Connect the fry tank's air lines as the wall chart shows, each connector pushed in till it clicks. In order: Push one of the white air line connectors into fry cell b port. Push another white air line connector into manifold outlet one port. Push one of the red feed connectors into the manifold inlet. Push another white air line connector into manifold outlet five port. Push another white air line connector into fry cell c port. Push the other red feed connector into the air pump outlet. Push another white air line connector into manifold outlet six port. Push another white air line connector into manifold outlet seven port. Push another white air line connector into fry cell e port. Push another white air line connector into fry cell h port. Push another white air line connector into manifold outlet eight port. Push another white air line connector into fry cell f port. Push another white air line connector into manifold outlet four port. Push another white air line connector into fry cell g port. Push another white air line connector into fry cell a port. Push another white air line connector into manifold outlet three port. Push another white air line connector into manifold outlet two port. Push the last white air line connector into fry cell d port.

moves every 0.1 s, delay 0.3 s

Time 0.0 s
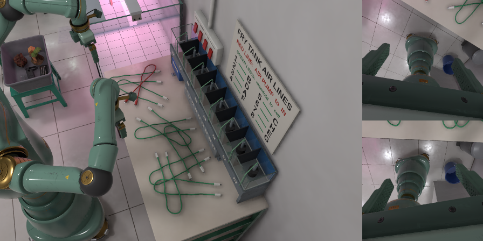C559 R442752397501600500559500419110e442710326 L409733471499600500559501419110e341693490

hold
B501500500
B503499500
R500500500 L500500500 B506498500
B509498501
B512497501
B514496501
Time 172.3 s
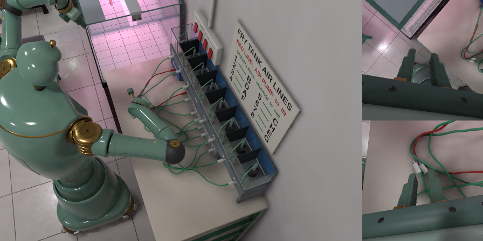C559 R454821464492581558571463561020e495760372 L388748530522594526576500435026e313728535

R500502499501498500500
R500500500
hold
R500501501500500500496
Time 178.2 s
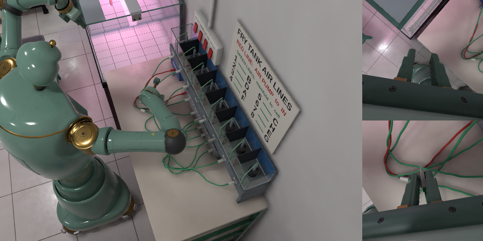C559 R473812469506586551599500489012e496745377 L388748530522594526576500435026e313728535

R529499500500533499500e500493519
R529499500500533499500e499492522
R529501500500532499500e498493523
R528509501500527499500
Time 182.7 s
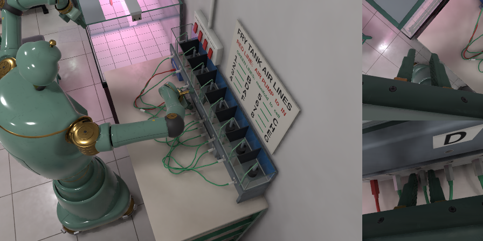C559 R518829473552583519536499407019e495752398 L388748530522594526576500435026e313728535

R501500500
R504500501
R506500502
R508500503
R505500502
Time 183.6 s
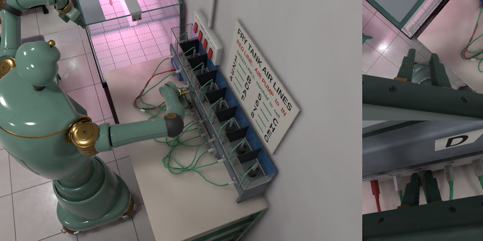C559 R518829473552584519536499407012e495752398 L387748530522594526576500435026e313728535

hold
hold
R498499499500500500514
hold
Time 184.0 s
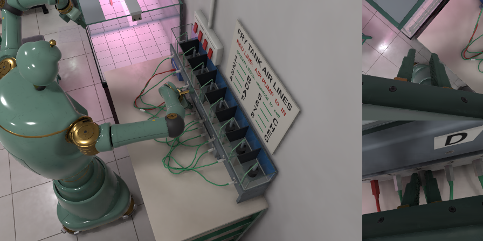C559 R518829473552583519536499407012e495753398 L388748530522594526576500435026e313728535

hold
hold
R497495498
R491485496
R484473495500497500500
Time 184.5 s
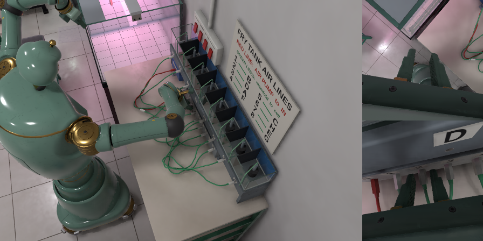C559 R518829473552583519536499407026e495752398 L388748530522594526576500435026e313728535

R478466494500492500500
R473462495500484501500e502479478
R469459496499476501500
R467464497499471501500
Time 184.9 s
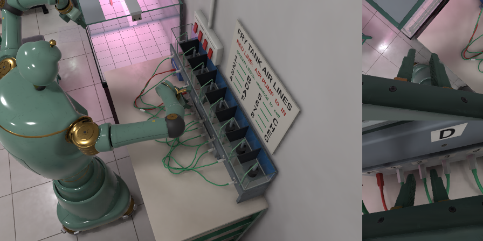C559 R514823471552583520538499407026e495749395 L388748530522594526576500435026e313728535

R468476499499468501500
R470486500499467501500
R472494501499467501500
R473498501499466501500
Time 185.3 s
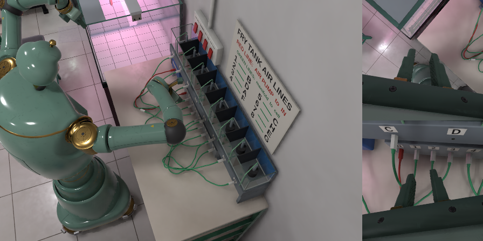C559 R500806470541584535566499425026e496741384 L388748530522594526576500435026e313728535

R473499501499466501500
R473499501499466501500e500501493
R473500501499466501500e500500499
R473500500499466500500e500501504
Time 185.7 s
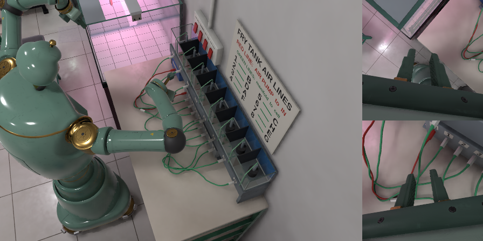C559 R488803470519585549594499466026e496743375 L388748530522594526576500435026e313728535

R473500500499466500500
R473500500499467500500
R473501499499467500500
R473505499499466500500
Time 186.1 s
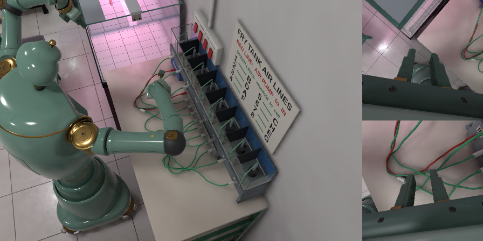C559 R476803471492586550598499518026e496743375 L388748530522594526576500435026e313728535

R473514499499466500500
R476527499500470500500
R481541499500477499500
R487543499500485499500e498522519
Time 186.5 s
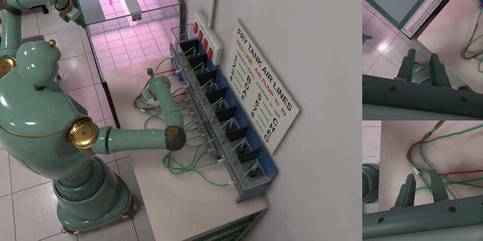C559 R465804471471587540581500559026e496746381 L388748530522594526576500435026e313728535

R493535499501491500500e498516512
R496522499501495500500e499510505
R498509499e499506503
hold
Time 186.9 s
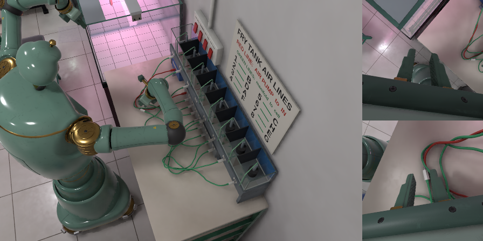C559 R456818471459588523550501586026e496755391 L388748530522594526576500435026e313728535

hold
hold
R505512496498502496500
R509524493497503494500
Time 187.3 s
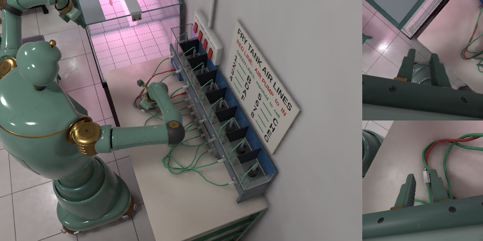C559 R454826471457588521545500590026e495758393 L388748530522594526576500435026e313728535

R506526495498502495500
R501522498
R496514501
R492505504
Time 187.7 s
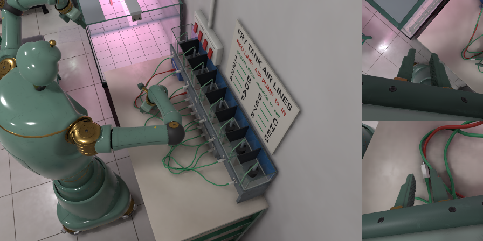C559 R457833469463591520547500588026e495759393 L388748530522594526576500435026e313728535

R493502504499500500500
R496502504499500501473
hold
hold
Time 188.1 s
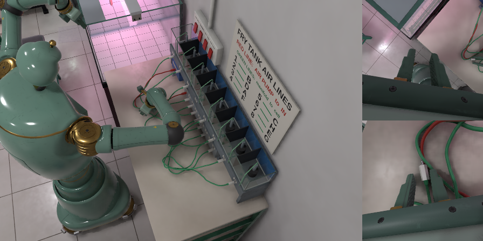C559 R456837470465591520548499588026e495762395 L388748530522594526576500435026e313728535

R499501500
hold
hold
R499488500
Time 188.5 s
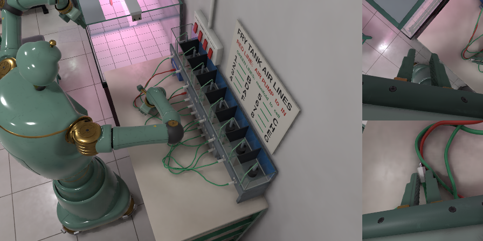C559 R456838471464591520548500588012e494762396 L388748530522594526576500435026e313728535

R499474500
R500464500
R501461499500501500500e502475496
R506460499500508500500e502474491
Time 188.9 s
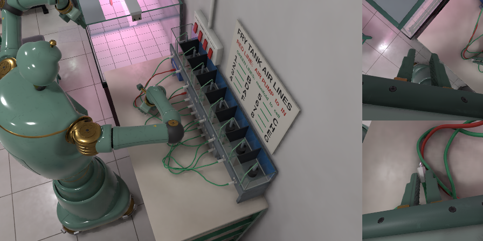C559 R455836471464591520548500588012e495761396 L388748530522594526576500435026e313728535

R512462498499517500500
R518473496500525501500
R522484496501530501500
R523491496501532501500
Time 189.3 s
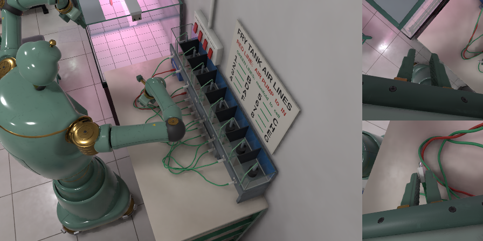C559 R457817471466591523556500583012e496751392 L388748530522594526576500435026e313728535

R524494496501533501500
R524494495501533501500
R524494494501533500500
R524495494500533500500
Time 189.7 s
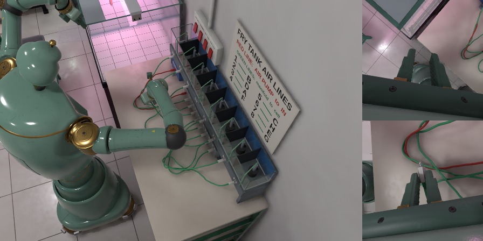C559 R467810469479590538587500549012e496746382 L388748530522594526576500435026e313728535

R524495495501533500500e499493493
R524495495501533500500e499493496
R525494494501534500500e499492499
R524494493501534499500
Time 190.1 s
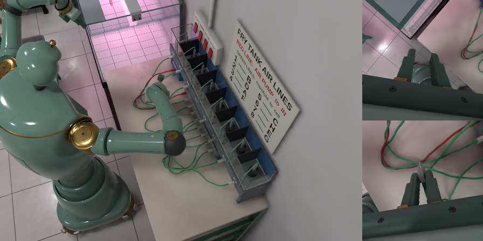C559 R478808466500589545600500500012e496744374 L388748530522594526576500435026e313728535

R523495493500533499500
R524495494500533499500
R524495494501534499500
R526497494501534499500
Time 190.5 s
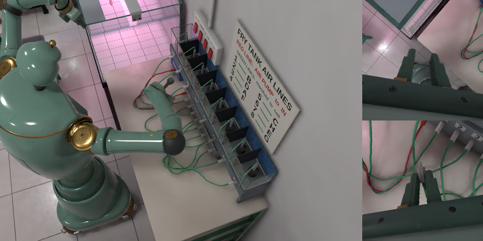C559 R489806463523588541587500451012e495741374 L388748530522594526576500435026e313728535

R528500496500531499500
R528506501500522499500
R527511505500512499500
R523513506500505500500
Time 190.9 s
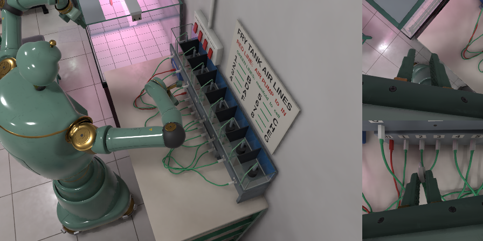C559 R500804461542587526552500414012e495738379 L388748530522594526576500435026e313728535

R518512506500501500500
R510507503
hold
hold
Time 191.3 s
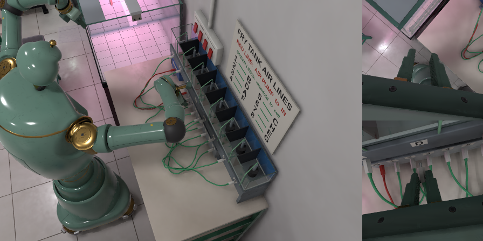C559 R512809463546587518536500407012e495739385 L388748530522594526576500435026e313728535

hold
hold
hold
hold
hold
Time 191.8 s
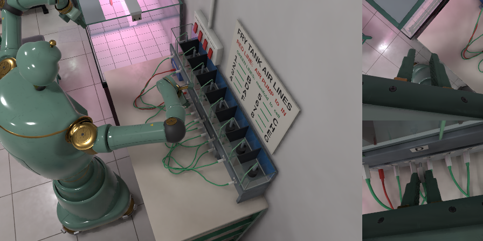C559 R513810463546587518537500407012e495740386 L388748530522594526576500435026e313728535

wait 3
R503499499500501500500
R506499499
R507500499500501499500
R507500500500502499500
R506499501
R506499502
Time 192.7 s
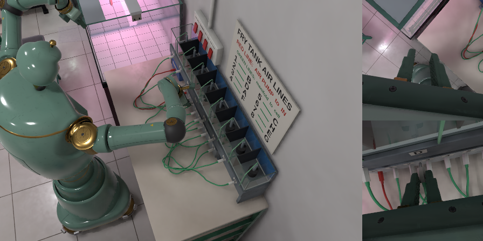C559 R515810463546587517536500407012e496740386 L388748530522594526576500435026e313728535

R506499502
R507499502e500499501
R509499503501500499500e499497504
R510499504e500500502
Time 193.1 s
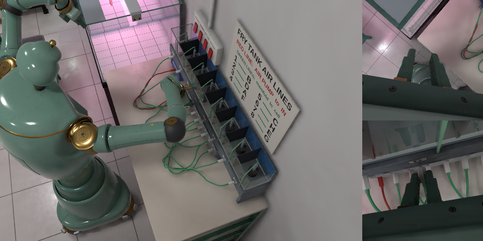C559 R517810463547587516534499406012e496741386 L388748530522594526576500435026e313728535

R510499504e500501502
hold
R503499501
R499499499
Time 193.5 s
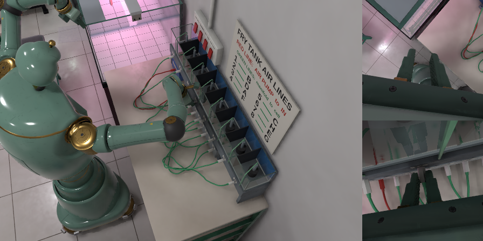C559 R519810464546587517534500406012e495740387 L387748530522594526576500435026e313728535

R498499499
hold
hold
R499499499500500500515
